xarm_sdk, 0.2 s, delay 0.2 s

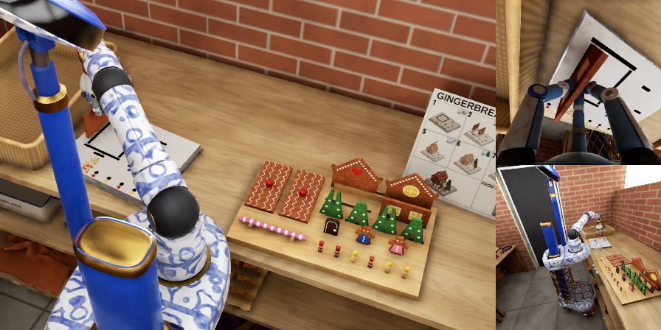R 504 465 915, 1 3 -100, -13 -99 -3, 4, tips 0 -14 146, 5 5 146, -7 5 144. Base. Camera -738 -435 2216, 66 22 -72, 35 -94 3
arm.set_servo_cartesian([504.2, 464.7, 915.2, -178.2, -0.4, -7.6])
arm.set_gripper_position(23)
arm.move_thumb(0.0, -14.5, 146.1)
arm.move_index(4.6, 4.6, 145.8)
arm.move_middle(-7.4, 4.8, 144.4)
base.move(0.0, 0.0, 0.0)

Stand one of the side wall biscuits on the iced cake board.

arm.set_servo_cartesian([503.6, 464.4, 910.5, -178.2, -0.5, -7.6])
arm.set_gripper_position(0)
arm.move_thumb(0.0, -3.1, 140.5)
arm.move_index(-4.4, -3.4, 138.8)
arm.move_middle(2.3, -1.2, 138.5)
